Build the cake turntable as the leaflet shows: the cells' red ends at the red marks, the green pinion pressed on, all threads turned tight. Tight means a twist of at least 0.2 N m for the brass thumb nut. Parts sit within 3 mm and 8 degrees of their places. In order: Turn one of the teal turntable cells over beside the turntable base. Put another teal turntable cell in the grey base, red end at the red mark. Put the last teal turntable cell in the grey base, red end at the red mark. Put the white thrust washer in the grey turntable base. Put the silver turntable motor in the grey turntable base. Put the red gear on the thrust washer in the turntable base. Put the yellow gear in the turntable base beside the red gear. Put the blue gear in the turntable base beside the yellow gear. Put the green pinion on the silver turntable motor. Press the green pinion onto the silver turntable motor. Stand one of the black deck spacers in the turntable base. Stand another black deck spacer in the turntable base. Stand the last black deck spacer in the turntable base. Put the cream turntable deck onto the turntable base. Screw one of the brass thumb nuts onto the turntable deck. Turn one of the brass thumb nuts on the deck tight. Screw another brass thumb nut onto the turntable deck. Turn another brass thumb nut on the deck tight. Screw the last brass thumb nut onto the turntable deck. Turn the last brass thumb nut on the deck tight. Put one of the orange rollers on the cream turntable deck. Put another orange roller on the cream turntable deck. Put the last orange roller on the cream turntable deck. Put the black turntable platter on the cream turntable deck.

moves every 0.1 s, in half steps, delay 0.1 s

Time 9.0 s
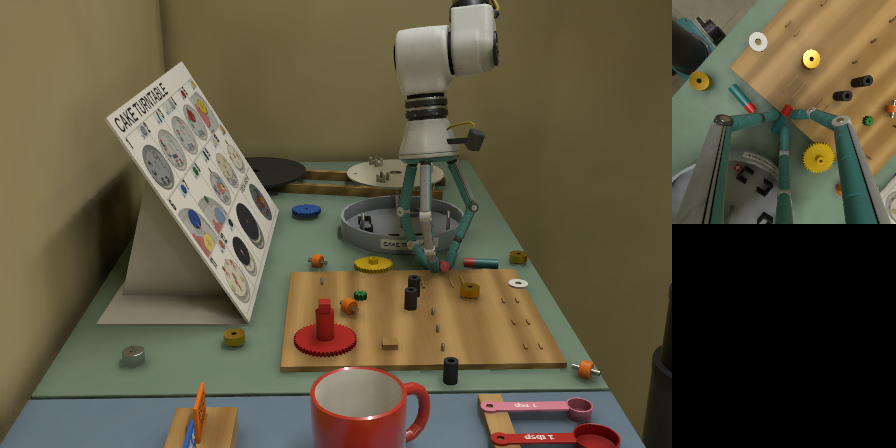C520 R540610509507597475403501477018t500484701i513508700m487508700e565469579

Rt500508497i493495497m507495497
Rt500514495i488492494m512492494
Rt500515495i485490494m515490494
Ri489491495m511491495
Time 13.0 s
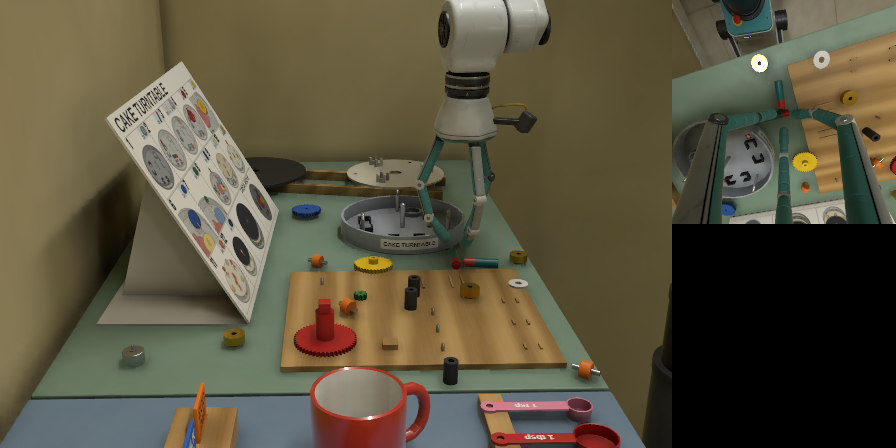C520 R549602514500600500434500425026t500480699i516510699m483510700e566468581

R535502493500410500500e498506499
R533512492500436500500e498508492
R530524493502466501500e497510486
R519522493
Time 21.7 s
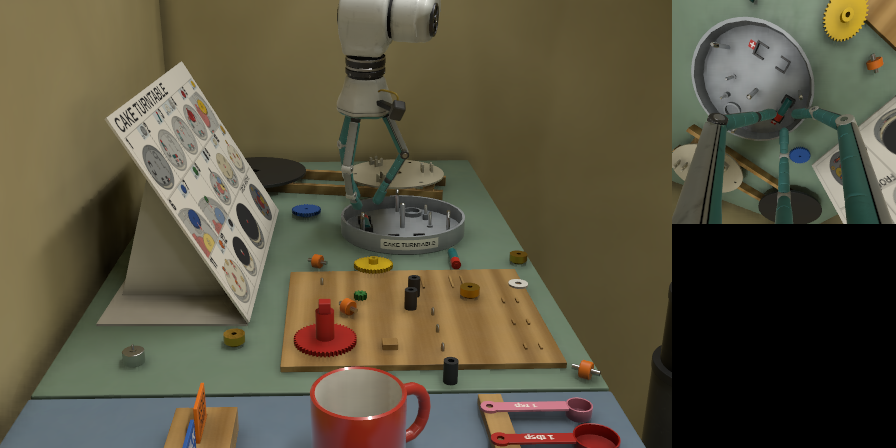C520 R516598550499599511400500495027t500480699i517510699m483510699e565481605

R573468420493504500500
R582484412489506498500
R584494409487506499500e498492480
R586498407487508499500e497492475
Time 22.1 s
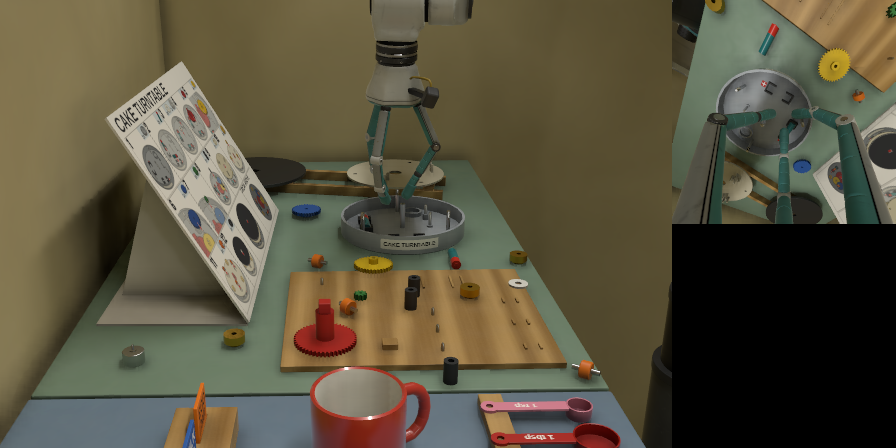C520 R528593536499600508400500497027t500480699i517510699m483510699e566475602

R586502407487508499500
R580518413
R567544426494502499500
R550562446
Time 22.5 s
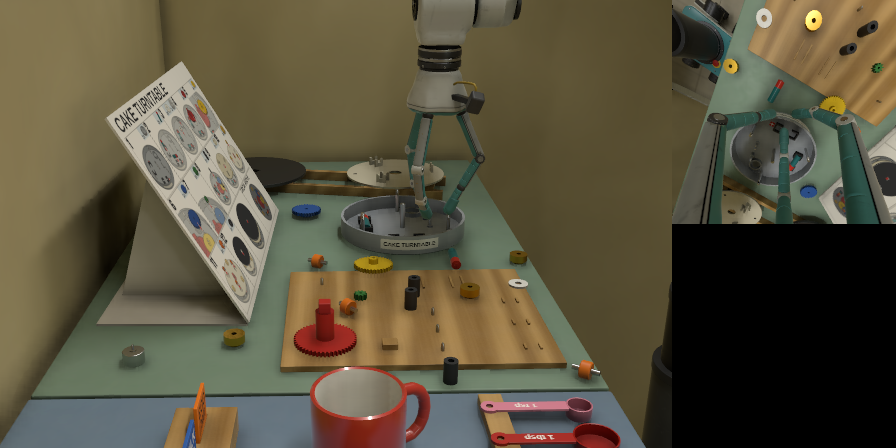C520 R542595521500600501400500501027t500479699i517510699m483510699e565475597

R529564468
R516548486e492530486
R505526496e497512493
Re499502497
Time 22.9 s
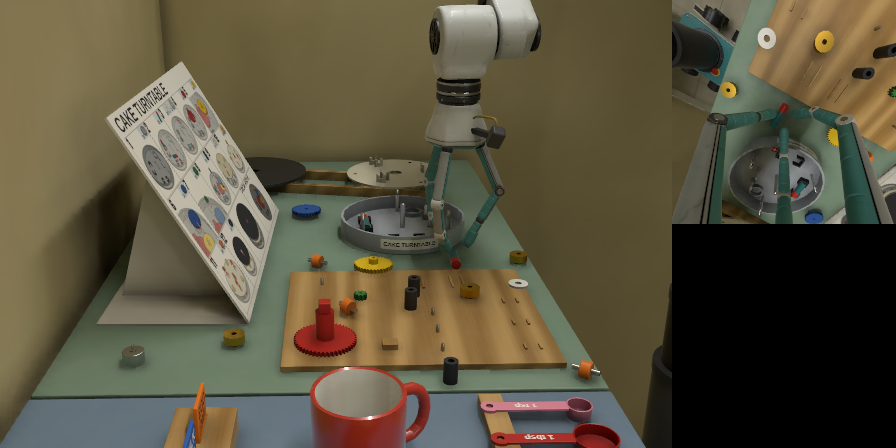C520 R547605515500600500400500501027t500479699i517510699m483510699e563481591

hold
hold
R501508498500502500500
R501518498500504500500
R501528498
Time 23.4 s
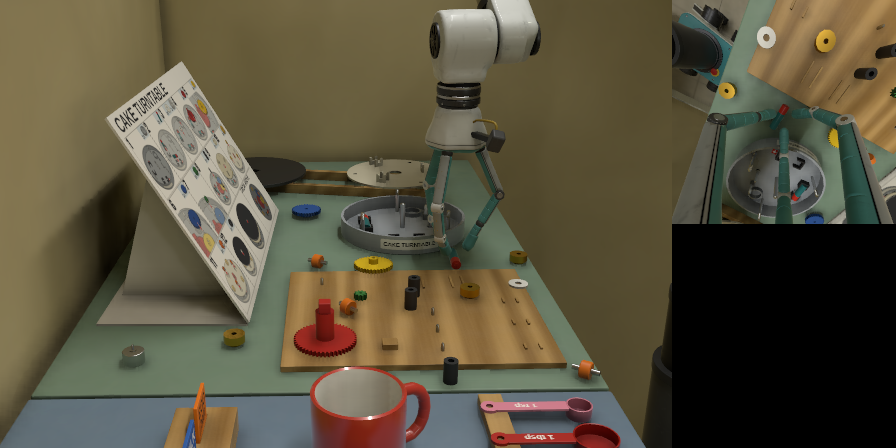C520 R547606516500600500400500501027t500479699i517510699m483510699e563481590

R499528497
hold
hold
hold
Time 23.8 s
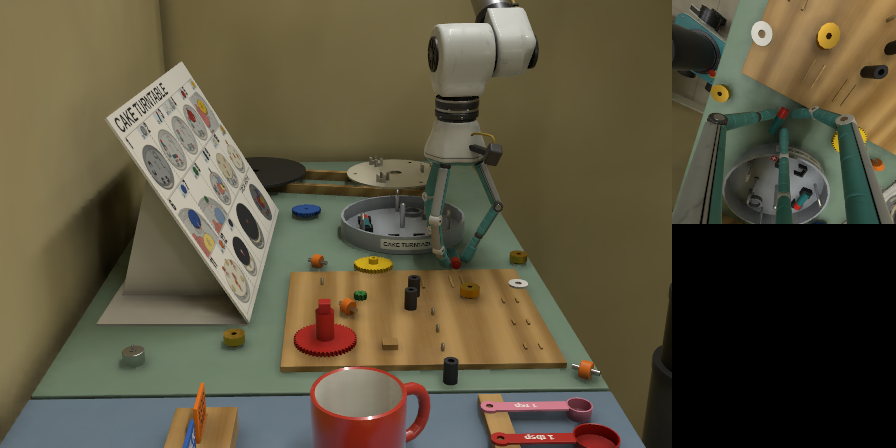C520 R546610515500600500400500502027t500479699i517510699m483510699e562485589

R503500499
hold
hold
R502500497t500504500i496497500m504498500
R502502497
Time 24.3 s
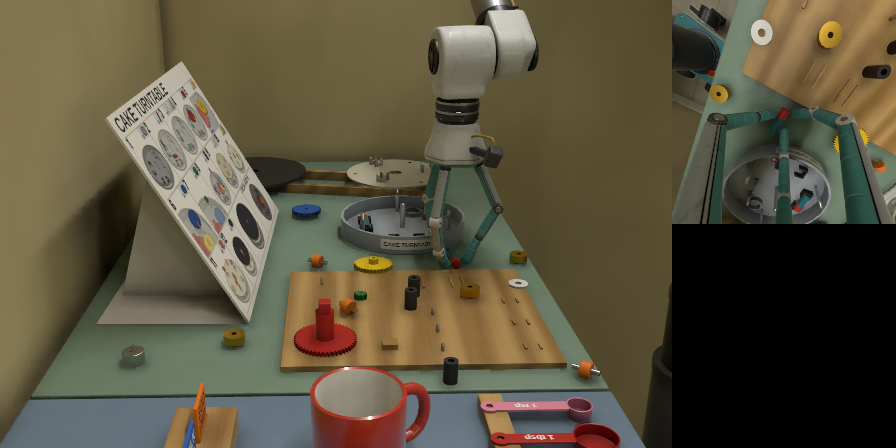C520 R547611516500600500400500502027t500479699i517510699m483510699e562485589

Rt500504500i496498500m504497500
R501500498t500504500i496498500m504497500
Rt500499500i496498500m504497500
Ri500499500m504497500
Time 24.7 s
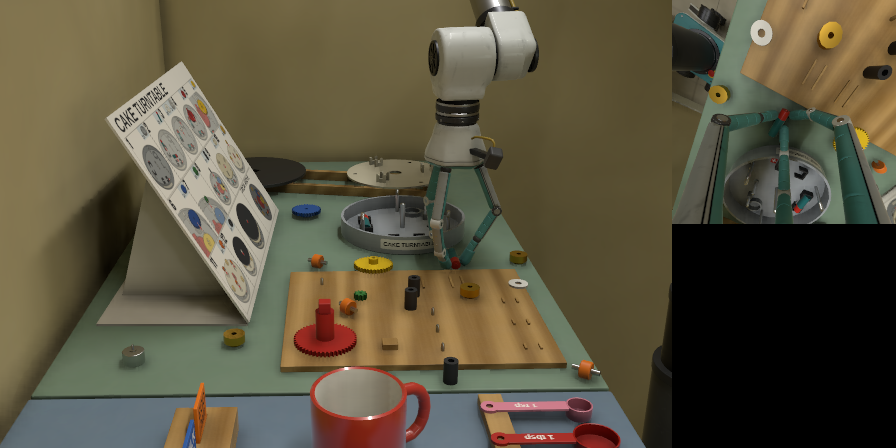C520 R547611515500600500400500502018t500483699i513508699m487508700e562486589

Rm505497500
Rm505497500
Rt500505499i494496498m504497498
Rt500510497i488493496m508494496
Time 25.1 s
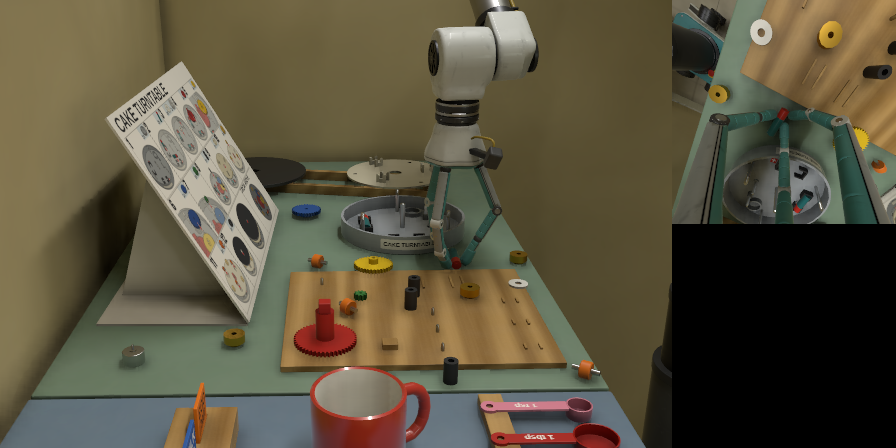C520 R547611516500600500400500502016t500481700i512507700m492506700e562486589

Rt500514496i484491494m512491494
Ri489492495m512491494
Rt500513496i489492495m512491494
hold
hold
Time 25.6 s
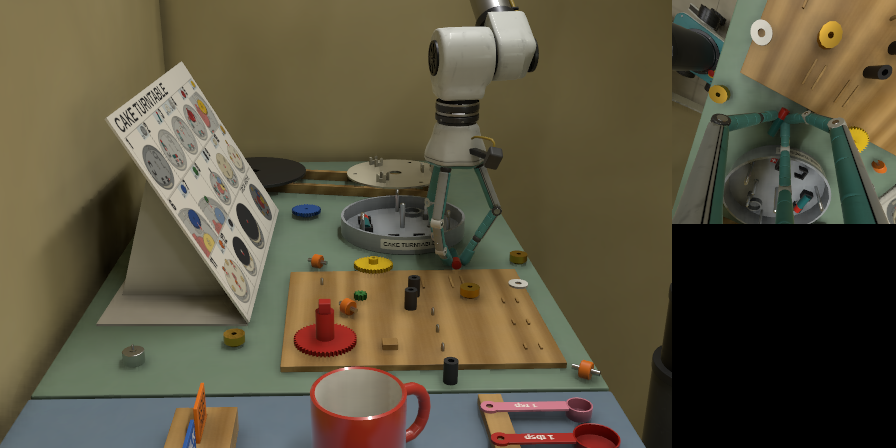C520 R547611515500600500400500502007t500483699i505505698m496505698e562486589

R501484498
R499466502
R491444515
R481432531500494500500
R475444536499468497500e511470540
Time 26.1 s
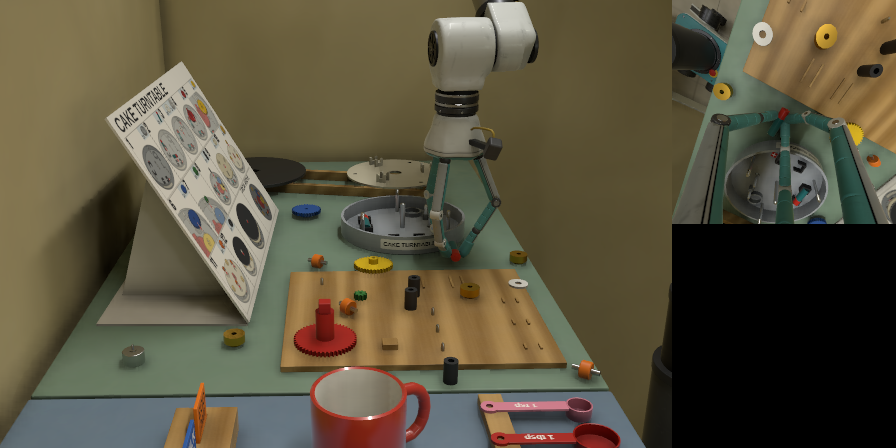C520 R546607516500600500400500502007t500483699i505505698m496505698e563483591

R477464533500438496500e508486533
R483484524500416493500e502506523
R484492518500406493500e501514522
R485496517497404493500e500516519
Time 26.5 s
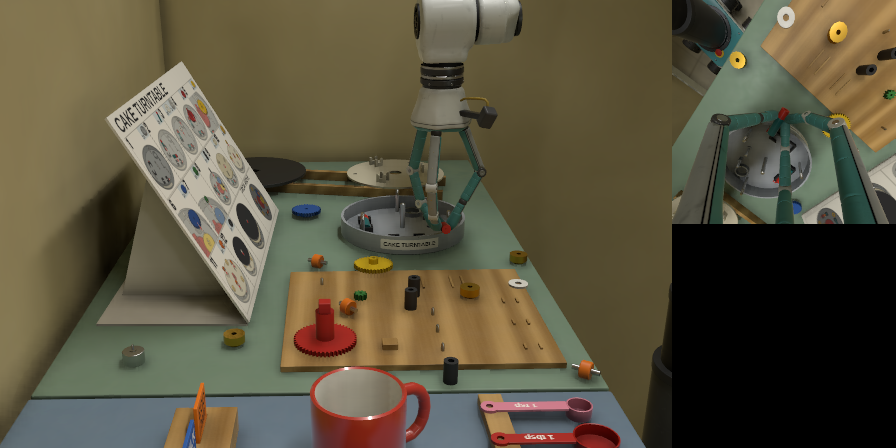C520 R542600522502600500403502474007t500483699i505505698m496505698e564479597

R487498518495404492500
R487498518495404492500
R487498518495404492500
R487498518493402493500e501524522
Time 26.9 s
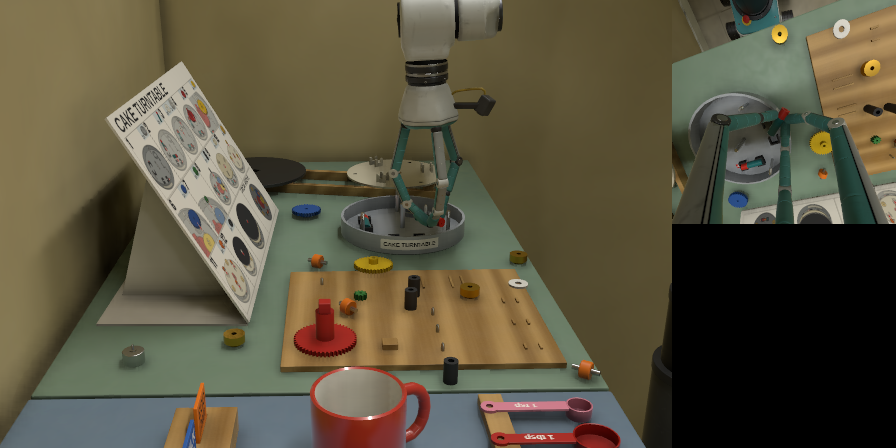C520 R540599526507600500432504427007t500483699i505505698m496505698e564482601

R486500519493404493500e502520520
R480504525491412495500e502520520
R477510530493426496500
R481524526495450497500
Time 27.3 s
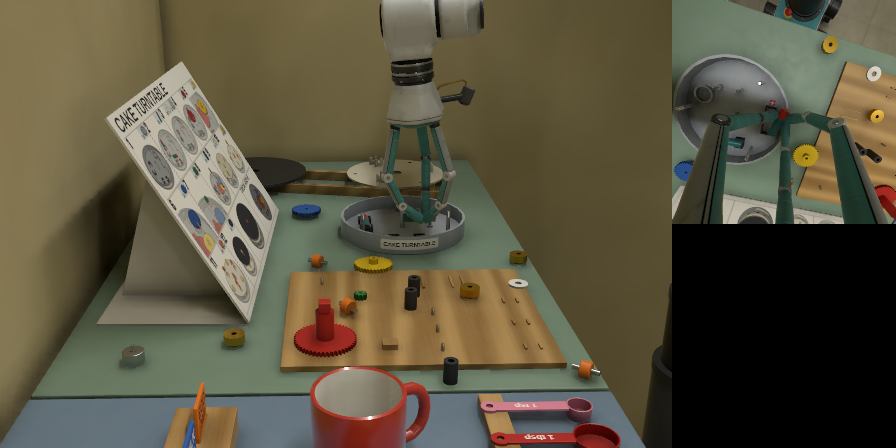C520 R537599529510599500481502402007t500483699i505505698m496505698e564486604

R488534519
R496528507
hold
hold
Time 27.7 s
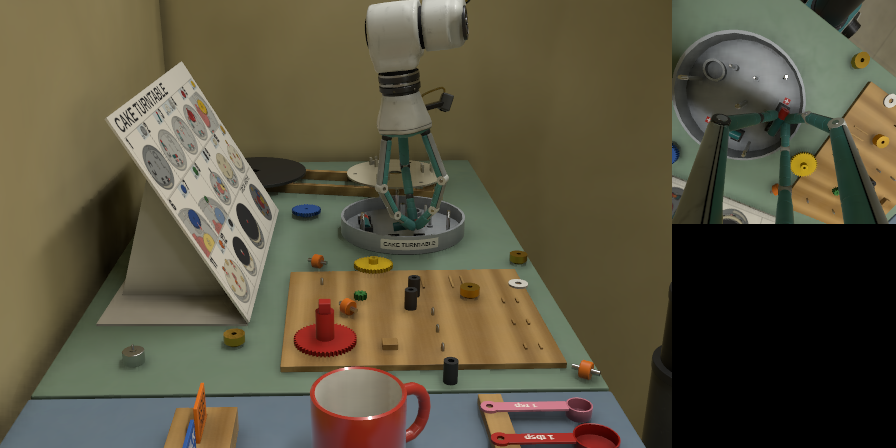C520 R535604533512599500503500400007t500483699i505505698m496505698e564491606

hold
R502508497
R499516497500498500500
R498516496
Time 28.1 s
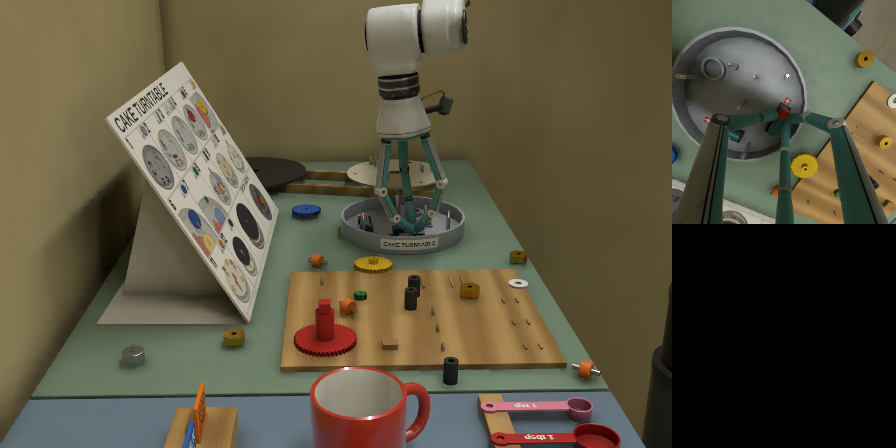C520 R534605533512599500503500400007t500483699i505505698m496505698e564491606

R495510497
R497504498
R499504497
R501502498
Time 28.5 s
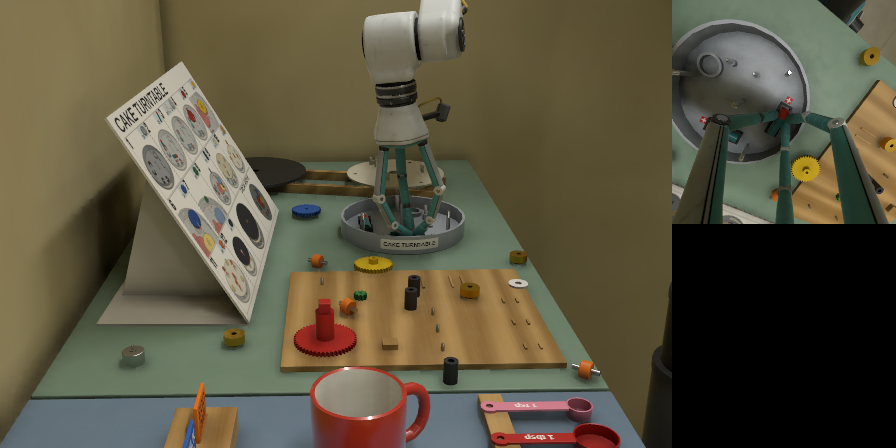C520 R534608533512599500504500400007t500483699i505505698m496505698e564493605

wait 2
R501504498t500511497i492493497m509493496
Rt500506498i500498499m500497498
R501506498t500499500i509503502m491503501
R501502498t500498500i512505502m488505501
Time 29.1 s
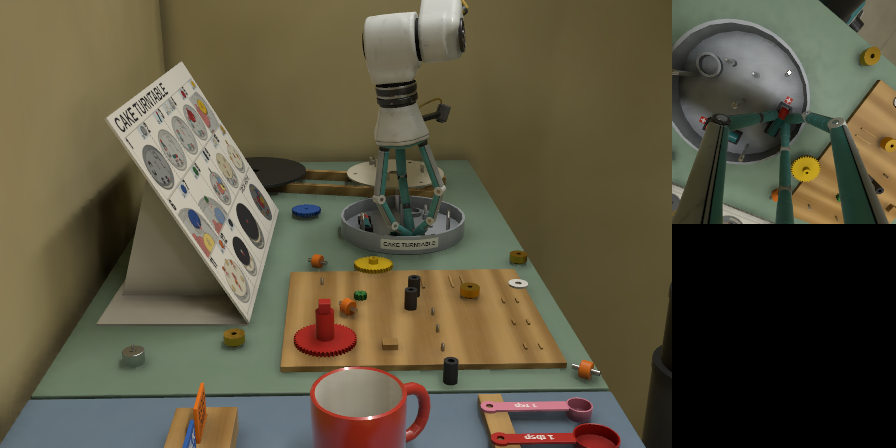C520 R534608533512599500504500400007t500483699i505505697m496505698e564493605

R501492498t500498500i514506503m487505502
R504480498i514506503m494503501
R503466499i509504503e502478504
R503460499i500500501m501500500
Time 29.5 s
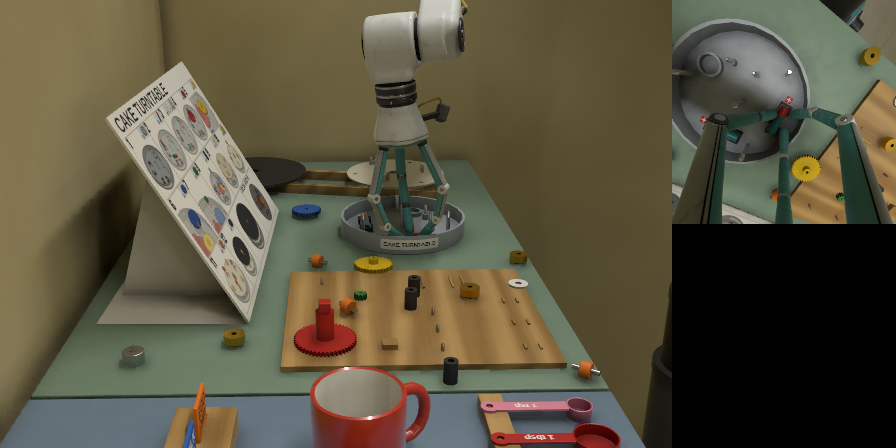C520 R533607533512599500504500400027t500481699i518510699m482510699e564493605

R501470498i497499500
R502484497i496499499
hold
hold
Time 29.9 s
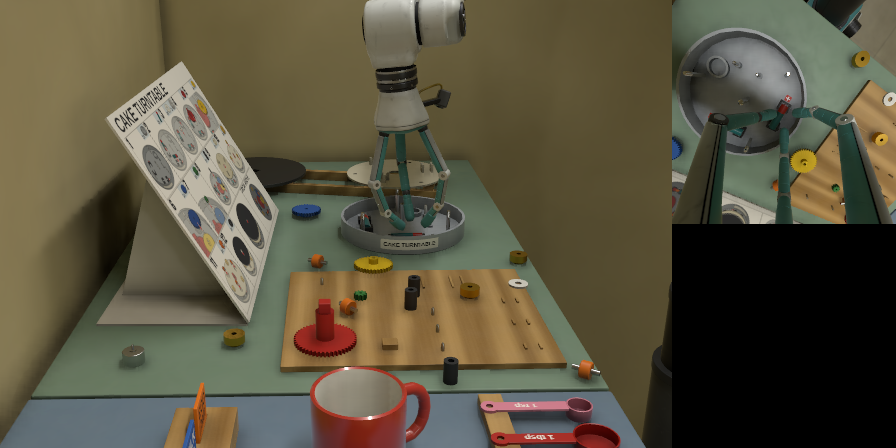C520 R533602533512599500504500400027t500480699i518510700m483510699e564489606

hold
R502508501502500513500t500499500i501500500m499500500
R502518501501500524500
R502528501500500523500
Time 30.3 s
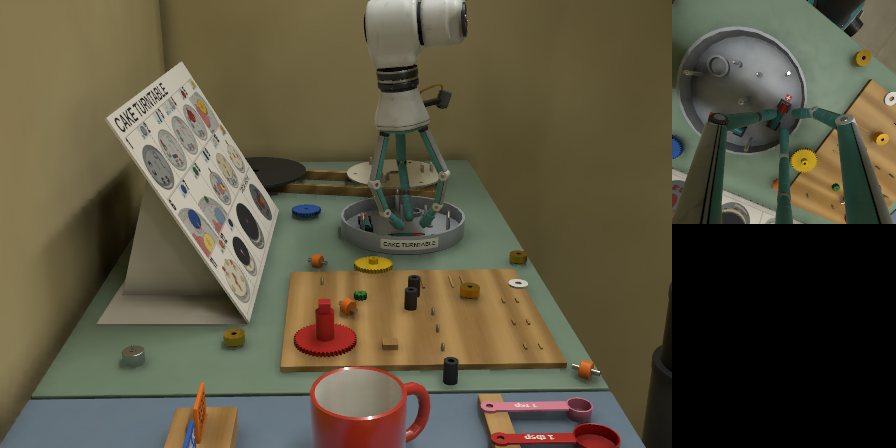C520 R533603533509600501504500400028t500480699i518510700m483510699e564489606

R503528499
R500520500
R501510498499500502500
hold
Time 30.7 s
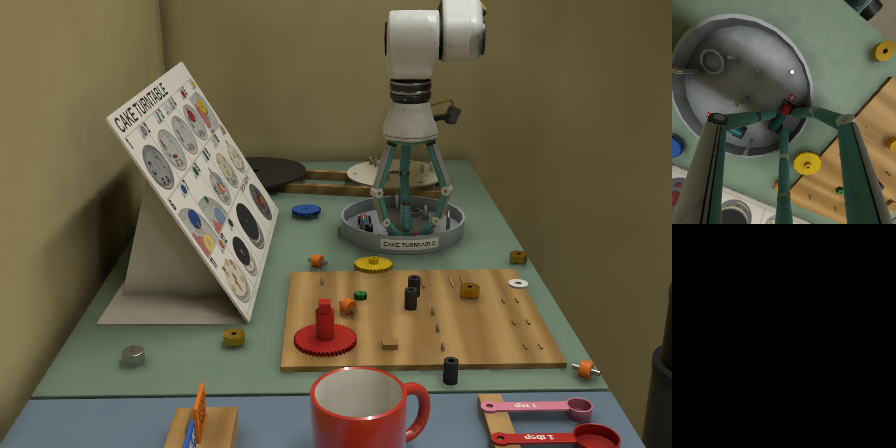C520 R532607534501600500504500400028t500479699i518510700m482510699e565490607

hold
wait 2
R501500498t500504500i495498500m504498500
R501502498
Rt500504500i495497500m504498500
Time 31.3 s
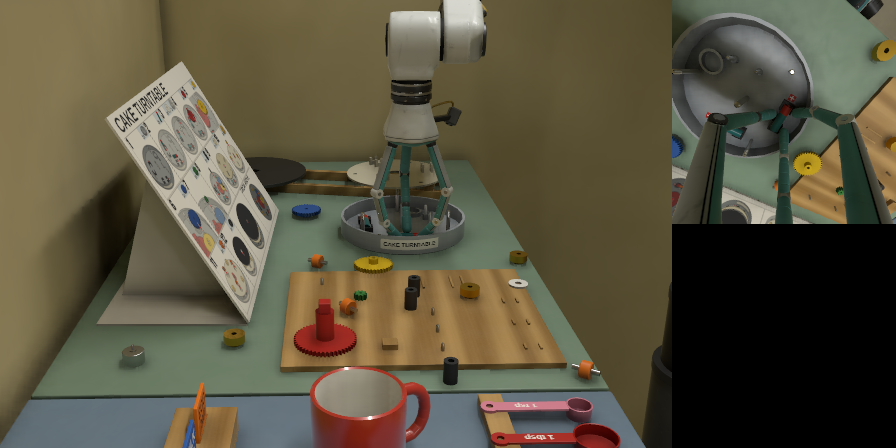C520 R533608534500600500504500400027t500480699i517510700m483510699e565490607

Rt500504500i496497500m504497500
Rt500504500i495496500
Rt500499500m504497500
Rt500499500i495496499m504497500
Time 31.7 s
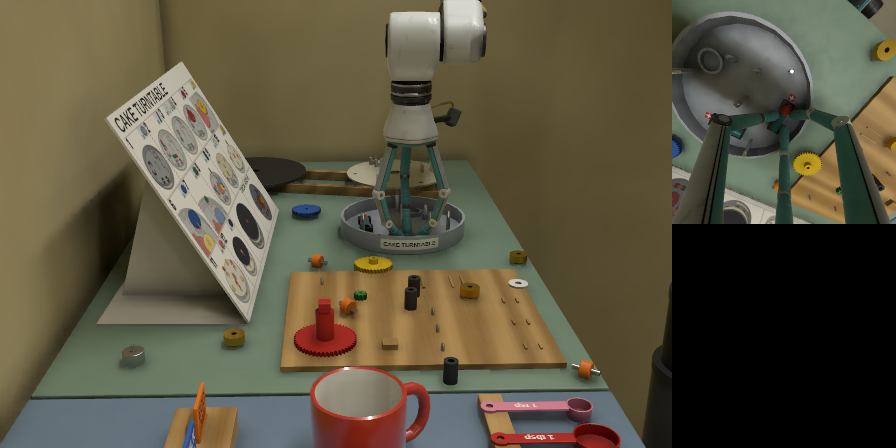C520 R532608533500600500504500400018t500485700i513509700m487508700e565490607

Ri494495499m505496500
Rm504496500
Ri495495499m504496500
Ri495494499m505496500
